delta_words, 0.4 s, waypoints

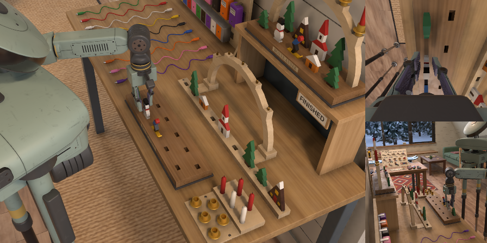R -124 918 1060, 0 100 0, 90 0 43, 28. Base. Camera 1004, 0 69 72, 100 -1 0

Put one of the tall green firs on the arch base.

R right 7 up 48 away 40 tipaway 0 close 1 B500500500
